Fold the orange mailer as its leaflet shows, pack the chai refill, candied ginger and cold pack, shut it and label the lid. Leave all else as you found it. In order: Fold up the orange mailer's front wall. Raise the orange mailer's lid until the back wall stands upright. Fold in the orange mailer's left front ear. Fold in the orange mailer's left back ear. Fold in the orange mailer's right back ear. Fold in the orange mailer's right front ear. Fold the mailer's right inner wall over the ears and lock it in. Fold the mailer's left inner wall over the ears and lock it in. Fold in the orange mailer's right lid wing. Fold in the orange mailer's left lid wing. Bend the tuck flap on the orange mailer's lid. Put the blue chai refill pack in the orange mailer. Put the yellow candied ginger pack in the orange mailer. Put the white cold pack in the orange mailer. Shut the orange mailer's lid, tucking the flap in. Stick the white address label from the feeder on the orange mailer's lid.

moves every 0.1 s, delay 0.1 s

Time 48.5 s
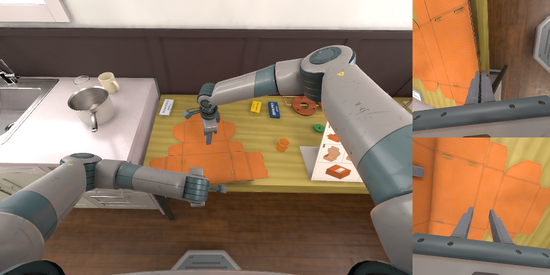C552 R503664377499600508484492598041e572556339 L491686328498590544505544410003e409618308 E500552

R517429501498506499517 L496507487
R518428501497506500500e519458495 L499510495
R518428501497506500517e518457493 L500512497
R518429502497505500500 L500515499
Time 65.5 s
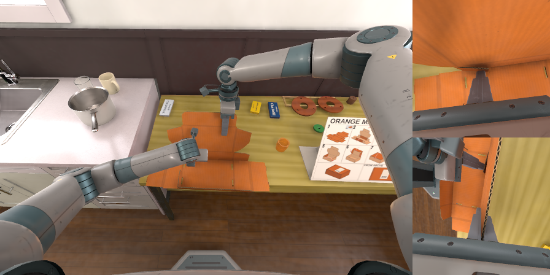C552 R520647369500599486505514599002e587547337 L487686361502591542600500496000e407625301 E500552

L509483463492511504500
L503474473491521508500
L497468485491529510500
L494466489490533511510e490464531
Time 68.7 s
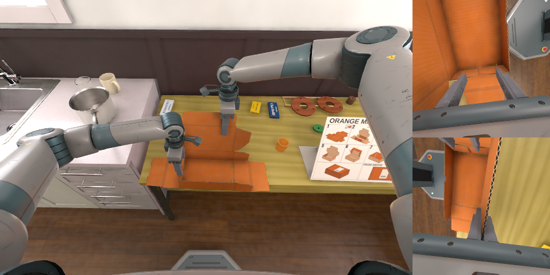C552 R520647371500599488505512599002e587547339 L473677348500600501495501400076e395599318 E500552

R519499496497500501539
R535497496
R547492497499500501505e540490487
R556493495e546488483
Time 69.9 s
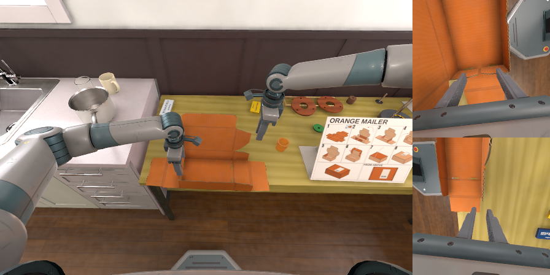C552 R556647367498600497517504598027e620543323 L473677348500600501495501400077e394598318 E500552

R506519506519534504490
R504522504517534507500e514521491
R502523504515534509500
R500525503515535511500
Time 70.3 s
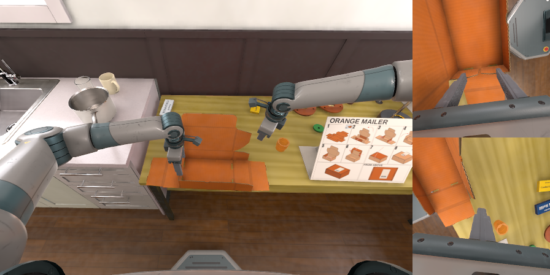C552 R559654369499598522556482581000e625547319 L473677348500600501495501400077e394598318 E500552

R499526503515535512500
R499527503515535512500
R499527503514535513500
R496533503513535515500
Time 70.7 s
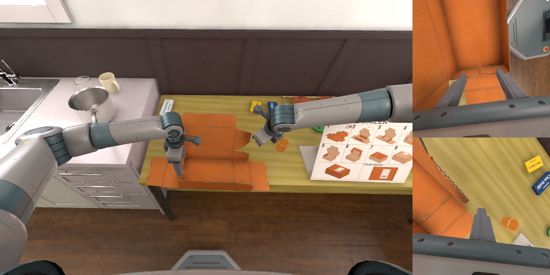C552 R560661369499593536581480554000e629559316 L473676348500600501495501400077e394598318 E500552

R492540503511535517500e496556488
R485544502509532517500e488555492
R479542501506527515500
R471535494501518510500
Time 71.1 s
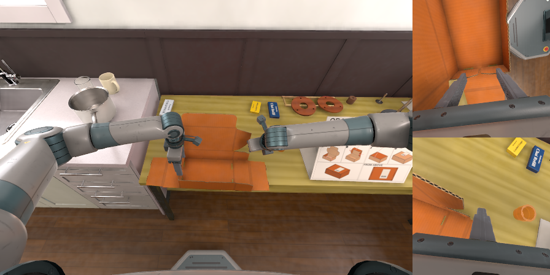C552 R558674370501587550599492512000e628577312 L473677348500600501495502400077e394598318 E500552

R467526485496509505500
R467515470492503502500e479515509
R469509458490500501500e484509508
R467505456e483510508
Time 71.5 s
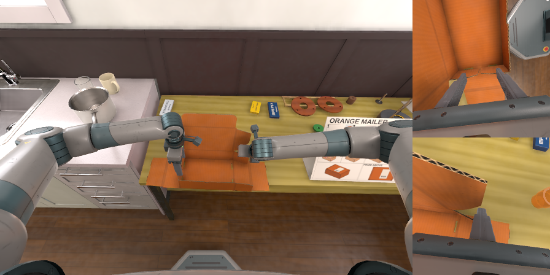C552 R548684366501588548600501496000e621588314 L473677348500600501495501400077e394598318 E500552

R461504461e476515509
R454504474498500500500e466518513
R449504489e458517516 L499514501
R449503507e454513519
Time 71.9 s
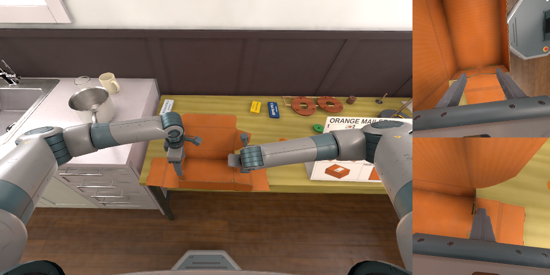C552 R537685354501590543600501496000e614592317 L473677348500600501495501400077e394598318 E500552

R453503520e456507519
R466502523
R480501519
R492500511
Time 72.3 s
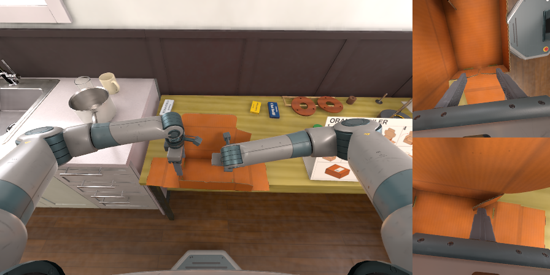C552 R522686357501591542600501496000e600595322 L473677348500600501495501400077e395598318 E500552

hold
hold
hold
R500500501
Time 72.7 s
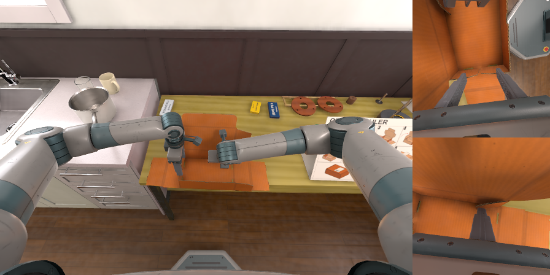C552 R520686360501591542600501496000e598595323 L473677348500600502495502400077e395598318 E500552

hold
R499501502
R499502503
R499502503
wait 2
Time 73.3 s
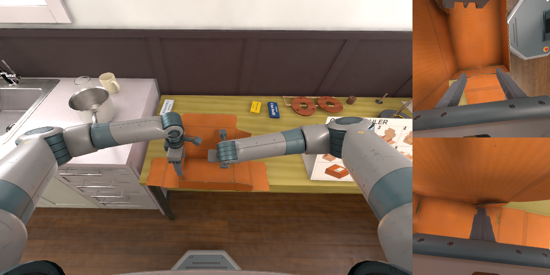C552 R519686360501591542600501496000e598595324 L473677348500600502495502400077e395598318 E500552

hold
R493497484497500500500
R489491468494500500500
R492474460490500501500e503488505
R503458464488500501500e513474507
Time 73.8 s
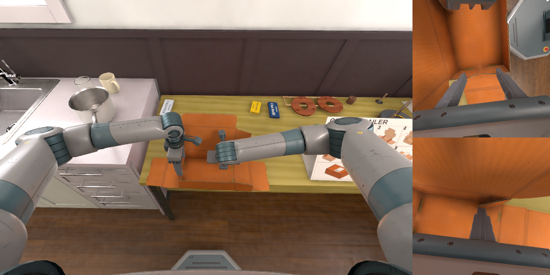C552 R518685356501592540600501496000e597596323 L473677348500600501495502400077e395598318 E500552

R517453467486500501500
R529460465485500500500
R541476460486500500500
R549488456486500500500
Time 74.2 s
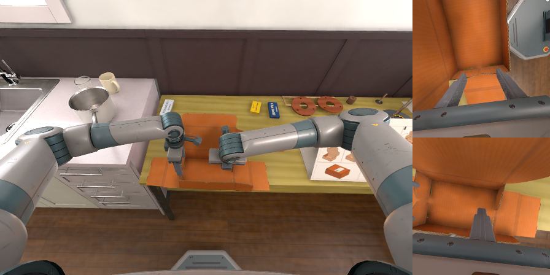C552 R521672344499596527600502496000e604588325 L474677348501600501495502400077e395598318 E500552

R554497453487500500500e552488473
R555501452487500501500e554488468
R550508455488500500500e547491469
R542517461488500500500
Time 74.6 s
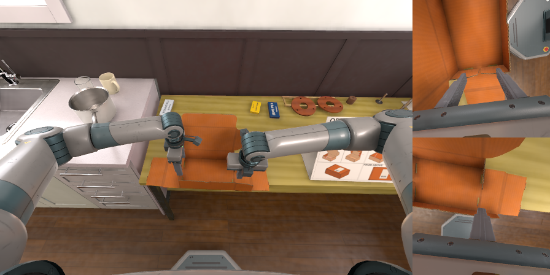C552 R537670330499599513600502496000e620583317 L473677348500600501495501400077e394598318 E500552

R525533474490500500500
R509546490492500500500
R497543512
R490530531
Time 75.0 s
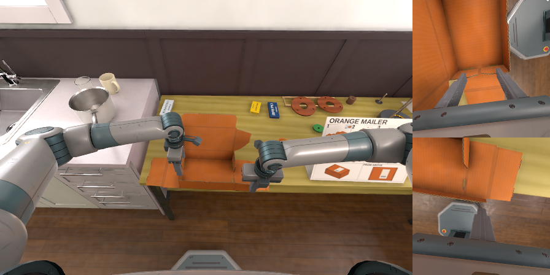C552 R547678320498600502600502496000e628585309 L473677349500600501495502400077e394598318 E500552

R484514543e476502519
R477505546e471499523
R468501542e465500526
R459500533e460504525
